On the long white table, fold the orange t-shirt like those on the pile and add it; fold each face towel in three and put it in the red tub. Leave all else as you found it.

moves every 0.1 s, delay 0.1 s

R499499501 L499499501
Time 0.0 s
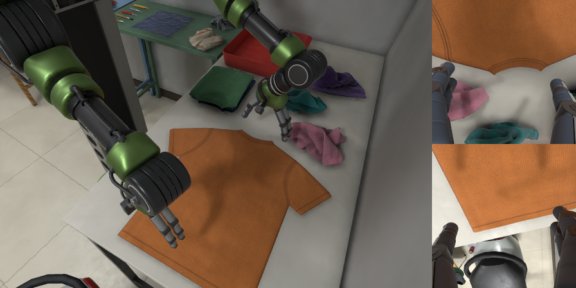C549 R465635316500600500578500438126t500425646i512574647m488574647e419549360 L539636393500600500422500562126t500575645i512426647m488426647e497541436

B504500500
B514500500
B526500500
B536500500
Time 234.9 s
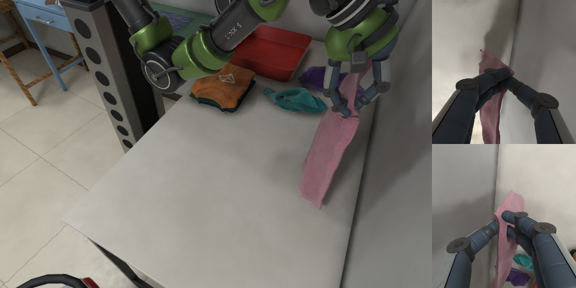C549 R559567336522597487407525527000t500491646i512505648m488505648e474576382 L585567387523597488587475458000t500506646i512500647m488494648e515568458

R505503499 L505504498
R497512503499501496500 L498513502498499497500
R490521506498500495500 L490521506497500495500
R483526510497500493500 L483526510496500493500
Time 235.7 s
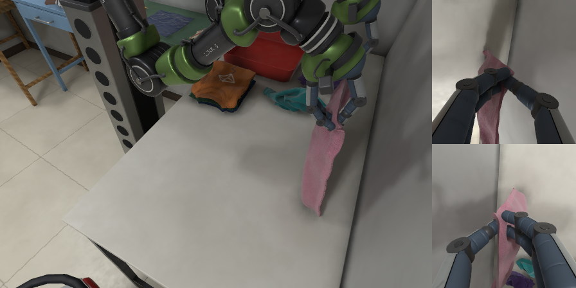C549 R554578339531593484410535527000t500491646i512505648m488505648e463583388 L580578389531594484585465460000t500506646i512500647m488494648e507576465

R473522515 L473523515499500498500
R475523514 L474523515
R475524514 L475523514
R475524514 L476524514
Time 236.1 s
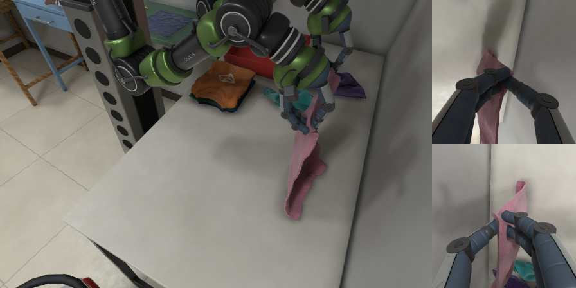C549 R545585343533593482411537527000t500491646i512505648m488505648e452588395 L571585393534593483584462460000t500506646i512500647m488494648e500582473

R475525514 L476525514
R475524514 L476525514
R476525513 L475525514
R476524513 L476525514500500501500
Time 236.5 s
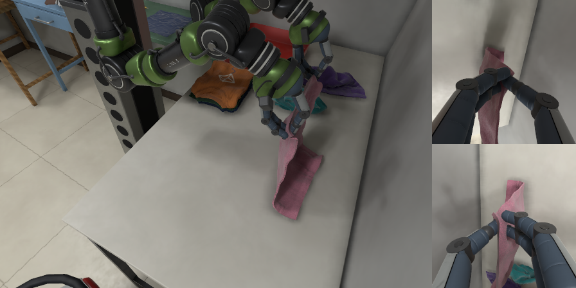C549 R537593347533593482411537527000t500491646i512505648m488505648e441591402 L564593398534593483584462460000t500506646i512500647m488494648e493587481

R476525513501500501500 L476525514
R476525514 L476525513501500502500
R476524514501500502500 L476525513
R476524514 L475524513501500502500
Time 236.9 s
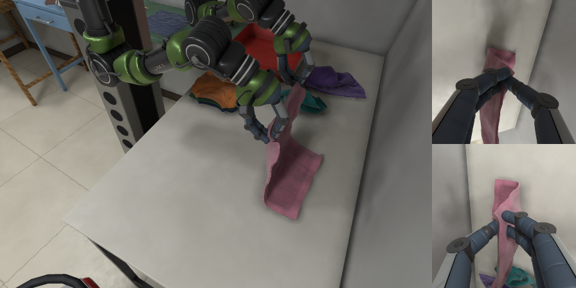C549 R530602351533593483411536527000t500491646i512505648m488505648e431592408 L556602402533593483584463460000t500506646i512500647m488494648e488589489

R475524514501500502500 L475524514501500502500
R475524514501500502500 L475524514501500503500
R475523514501500503500 L475523514502500503500
R475523514502500503500 L475523514502500503500
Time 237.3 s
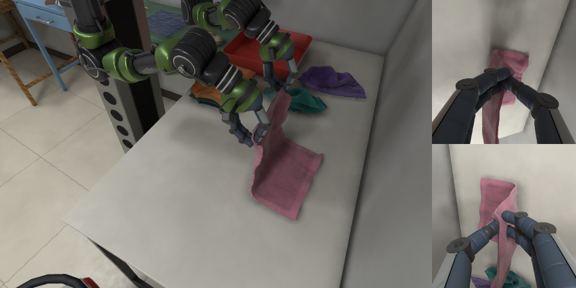C549 R522610356531594484410534528000t500491646i512505648m488505648e422592414 L548610406530594484585466460000t500506646i512500647m488494648e484591496

R474522514502500504500 L475523514502500504500
R474522514502500505500 L475522514502500505500
R474521514502500505500 L474521515502500505500
R475520514503500505500 L475520514503500505500
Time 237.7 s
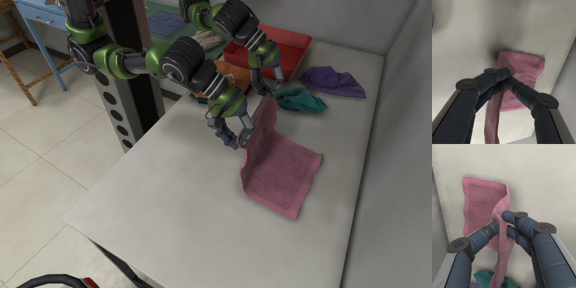C549 R513617360526595486409529528000t500491646i512505648m488505648e414590420 L540617410526596486586471459000t500506646i512500647m488494648e480592502

R476519513503500505500 L476519514503500505500
R478517512503500506500 L478517512503500506500
R480516511503500506500 L479516512503500506500
R481514510503500506500 L481514510503500507500
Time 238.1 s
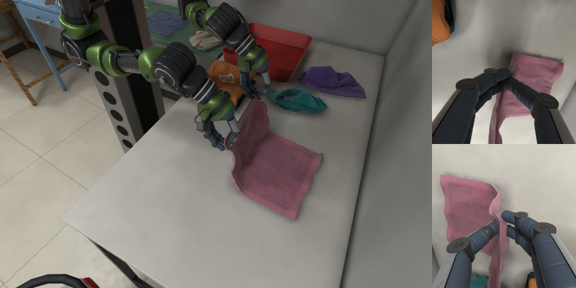C549 R506624364520597489407523529000t500491646i512505648m488505648e409589424 L532624414520597489588477458000t500506646i512500647m488494648e478592507

R483512510504500506500 L483513510503500506500
R484510509503500506500 L485511509503501506500
R486509508503500506500 L486509508503501505500
R488508507503500505500 L488507506503500505500
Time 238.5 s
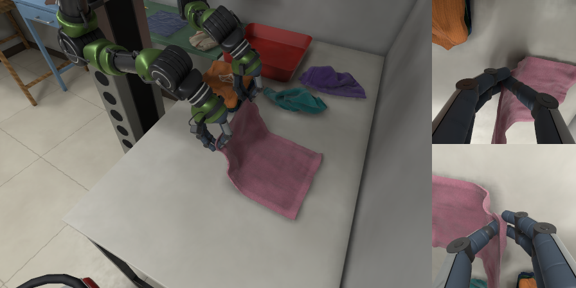C549 R500628367514599493406515530000t500491646i512505648m488505648e406588426 L526628417514599493589484457000t500506646i512500647m488494648e478592509

R490507505502500504500 L490506505502500504500
L493504504
R496502502
hold
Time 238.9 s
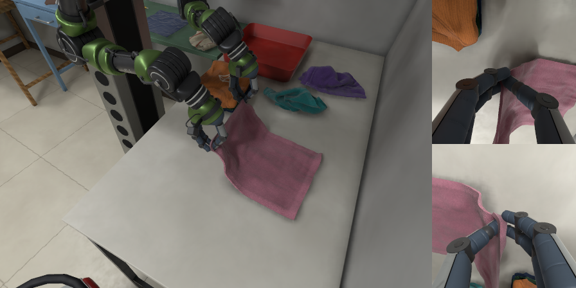C549 R497630368510599495405511530000t500491646i512505648m488505648e406587426 L523630419510599495590489457000t500506646i512500647m488494648e477592510

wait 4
L500500500
R500500500
hold
hold
R499499500
hold
hold
hold
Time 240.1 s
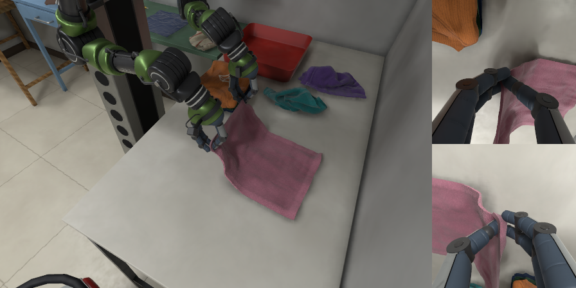C549 R497630368509599495405511530000t500491646i512505648m488505648e406587426 L523630419509599495590489457000t500506646i512500647m488494648e477592510

R501500500501500501500 L502500499501500502500
R503500499502501503500 L505500498502500503500
R505500497503501504500 L508500496503501505500
R507500496503501506500 L509500495503501506500
R509501494504501507500 L512501493504501507500
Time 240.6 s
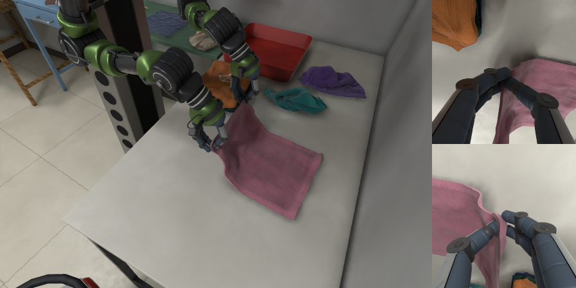C549 R498630368507600496405508531000t500491646i512505648m488505648e408588425 L525630418507600496590492457000t500506646i512500647m488494648e478592508

R510501494505501508500 L514502492504501508500
R512502493505502509500 L516502491505501509500
R513502492506502510500 L518503490505502510500
R515503492506502511500 L519503490505502511500
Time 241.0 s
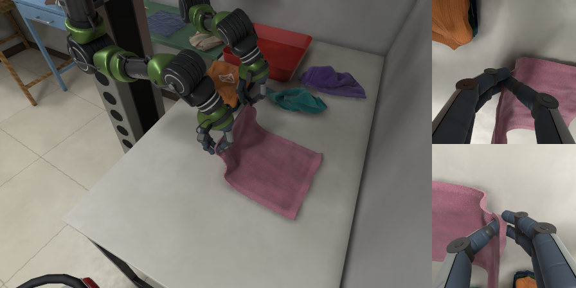C549 R501631366499600501405498532000t500491646i512505648m488505648e415590419 L529631415498600501589502455000t500506646i512500647m488494648e481592501

R515504491506501511500 L519504490506502511500
R516505491506501512500 L519505490506501511500
R516506491506501511500 L519506490506501511500
R517507491505501511500 L519508490505501511500
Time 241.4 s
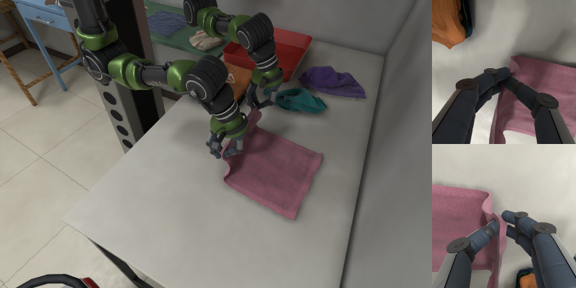C549 R506633363486599508407484533000t500491646i512506648m488505648e426592411 L535633412485599508587517454000t500506646i512500647m488494648e487590491

R517509491505501511500 L519509490505501511500
R517510491505501511500 L519511490505501511500
R517511490506501511500 L519512489505500511500
R517513490506501512500 L519513489506501511500
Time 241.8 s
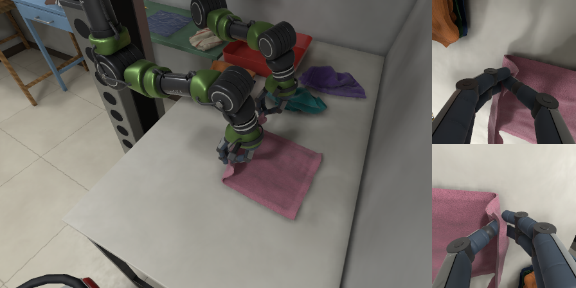C549 R511636360474595514410470533000t500491646i512506648m488505648e438591404 L541636409473595514584530455000t500506646i512500647m488494648e495586481

R518515490506501512500 L519515490506501511500
R518517491505501512500 L519517490505501511500
R517519491505501511500 L519519490505501511500
R516520492505501510500 L518520491504501510500
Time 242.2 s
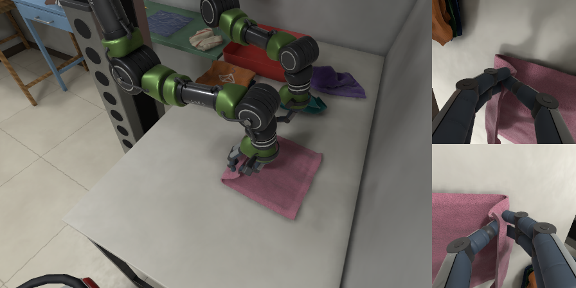C549 R517641357461590521416456531000t500491646i512506648m488505648e450589396 L547641405461590521578544456000t500506646i512500647m488494648e504580471

R514520492504500508500 L516520492504501509500
R513520493503500507500 L514520493503500507500
R511519494502500505500 L512519494503500506500
R509517496502500504500 L509517495502500504500
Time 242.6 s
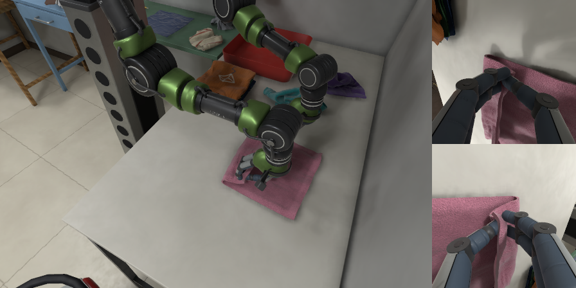C549 R522647354452584526421446529000t500491646i512506648m488505648e461585390 L553647402451584526572555458000t500506646i512500647m488494648e515571461

R506513497502500503500 L506513498501500503500
R504508498 L503508500
hold
hold
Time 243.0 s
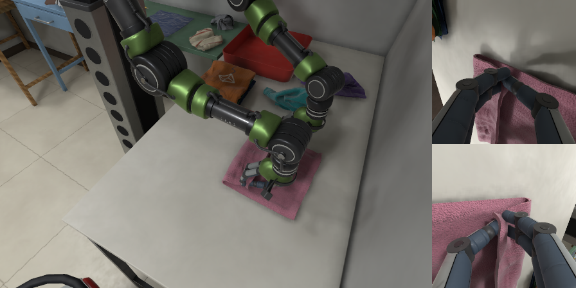C549 R524652352448581528424441527000t500492646i512506648m488505648e467581386 L555653400448581527570559460000t500506646i512500647m488494648e523559453

hold
R499499501
hold
hold
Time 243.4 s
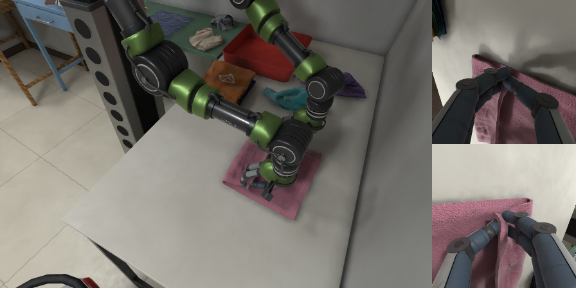C549 R525653352448581528424441527000t500492646i512506648m488505648e467581386 L555653400448581527570559459000t500506646i512500647m488494648e523558452

hold
L498498503
hold
hold
hold
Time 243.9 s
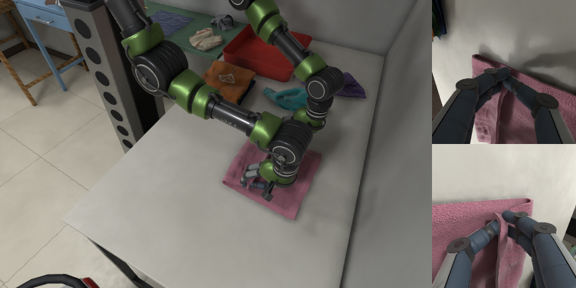C549 R525653352448581528424441527000t500492646i512506648m488505648e467581386 L555653400448581527570559459000t500506646i512500647m488494648e523559453

hold
R499499502498500498500t500513494m500490495 L499499502499500498500m500512495
R498499502497500496500t500507496i500495496m500496496 L498498503498500496500t500494497i500501498m500506497
R497499502497500494500t500495498i500507498m500508498 L496498504497500494500t500507499i500488500m500494499
R496498502497500493500t500486500i500515499m500515499 L496498504497500494500t500516500i500483500m500485499
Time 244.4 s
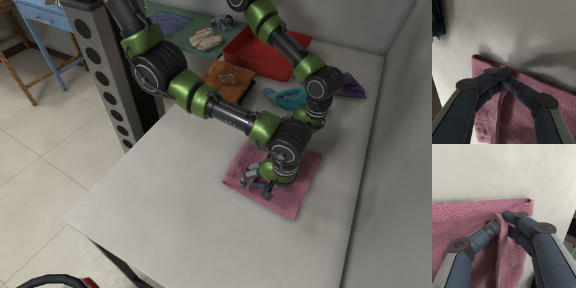C549 R525653352449582527423443528000t500492646i512506648m488506648e466582387 L555653400449582527571557459000t500506646i512500647m488494648e521562455

R497498502497499493500t500484501i500516500m500516500 L496498503496500494500t500518500i500485500m500484499
R497499502496499493500t500488501i500513500 L497499503497500494500t500514500i500486500
R498499502496499494500t500495500i500506500m500506500 L497499503497500493500t500506500i500491500m500494500
R497499502496500494500 L497499502497500493500m500498500
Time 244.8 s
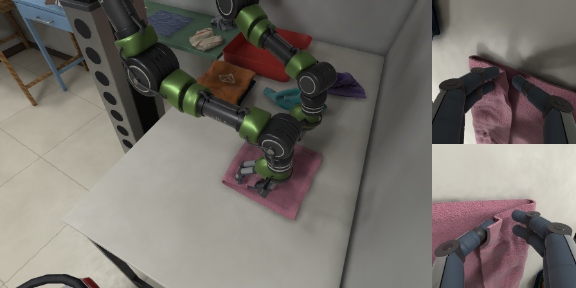C549 R524653352456586524419450530026t500478646i512520647m488520647e461585390 L554653401455586523575551457023t500522646i512484646m488480646e515570461

R497499503496500494500 L496499502496500493500
R497499503497500494500 L497499502496500494500
R498499502498499495500 L497499503
hold
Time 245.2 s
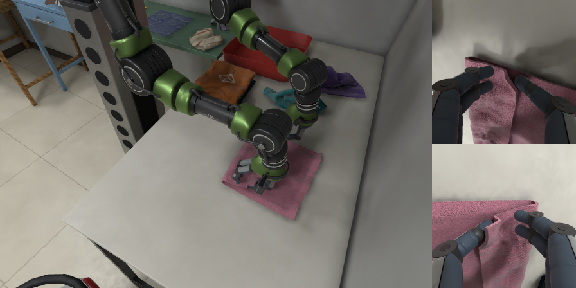C549 R523653353462590520415457531029t500476646i512522647m488522646e456587393 L554653401462590520578543455029t500524646i512478646m488478646e510575465

hold
hold
hold
R499499501
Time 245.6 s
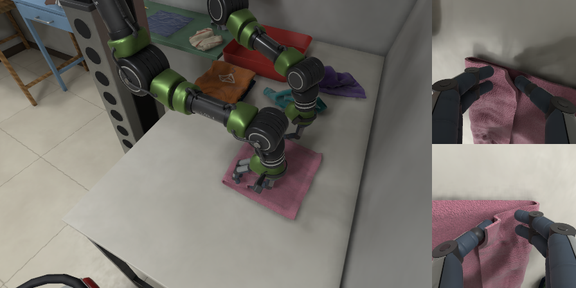C549 R523653353464591519414460531029t500477646i512522647m488522646e455587394 L554653401463591519579541455029t500524646i512478646m488478646e509576467

hold
hold
R499499502
hold
hold
R499499501
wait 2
R500499500499501499500 L500499500499500498500
R501499500498501497500 L501499500498500497500
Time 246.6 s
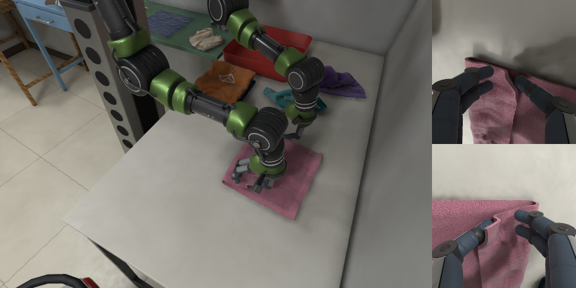C549 R523653353464591519414460531029t500477646i512522647m488522646e454587394 L554653401463591519579541455029t500524646i512478646m488478646e509576467

R503499499497500495500 L502499499497500495500
R504498498496500494500 L503499499497500494500
R506498497496500492500 L504498497496500492500
R507498496495500491500 L506498496495500491500
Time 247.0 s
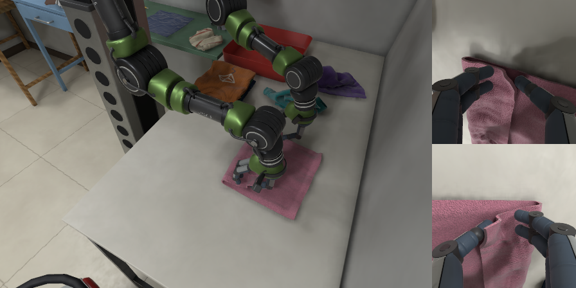C549 R524653352468593517413464532029t500476646i512522647m488522646e453588395 L554653401467593517581537454029t500524646i512478646m488478646e508578468

R508498495495500490500 L508497495494500490500
R510496494494500489500 L509497494494500489500
R511493493494501489500 L510493493494500488500
R512490492494501489500 L511490492494501488500
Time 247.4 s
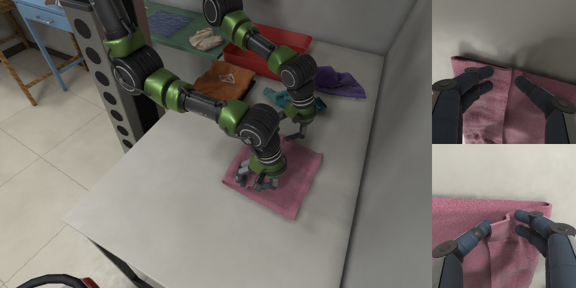C549 R527652350478597511409475534029t500476646i512522647m488522646e450589396 L557652399477597512584525452029t500524646i512478646m488478646e505580471

R514487490494501489500 L513488491494501489500
R516485489494501490500 L516486490494501490500
R518486488495501491500 L518487489495501491500
R520488487496502493500 L519487487496501493500
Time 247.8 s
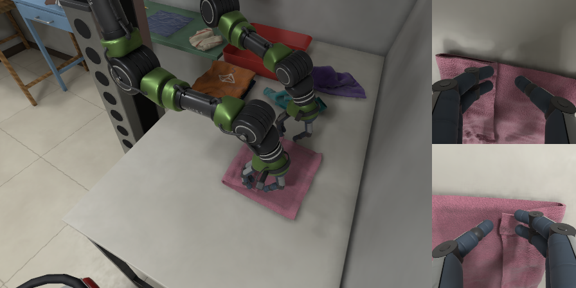C549 R532649347490599505408489536029t500476646i512522647m488522646e448590397 L562649396490599505586511450029t500524646i512478646m488478646e503581472

R522489485497502494500 L521489485497501494500
R523490484497502495500 L522489482497501495500
R523492484498502496500 L521491482498501496500
R521492485498502497500 L520492483498501497500
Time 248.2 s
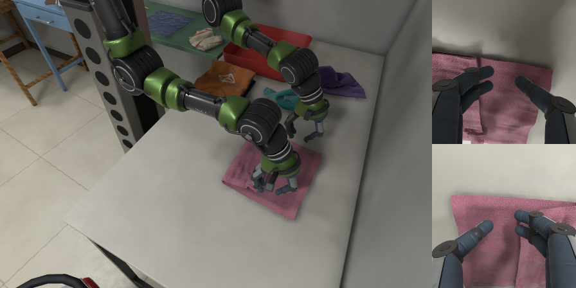C549 R539645342497600501408497538029t500476646i512522647m488522646e451588395 L569645391497600502586503449029t500524646i512478646m488478646e505579469

R518494487 L517494486
R514495490499501499500 L513495489
R509497495 L508496493
hold
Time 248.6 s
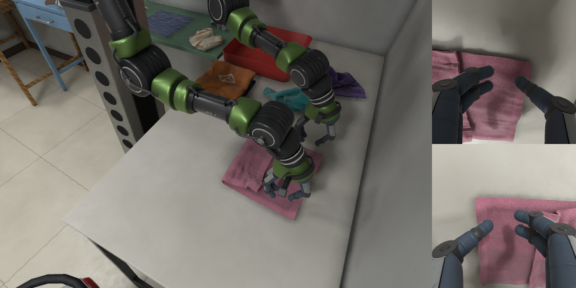C549 R545644337500600500408500540029t500476646i512522647m488522646e457586392 L575643385500600500586500448029t500524646i512478646m488478646e510575464

R501498500
hold
hold
hold
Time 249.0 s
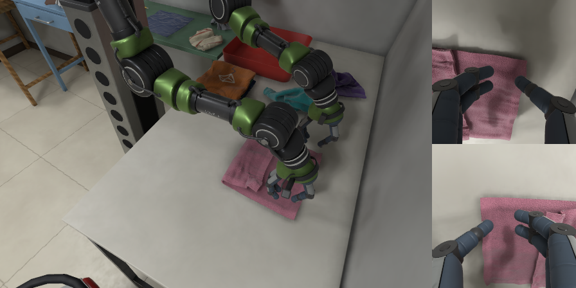C549 R547643336500600500408500540029t500476646i512522647m488522646e458586391 L576643384500600500586500448029t500524646i512478646m488478646e511574463

hold
hold
R500499501 L500500501
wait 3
R503501500 L502501498
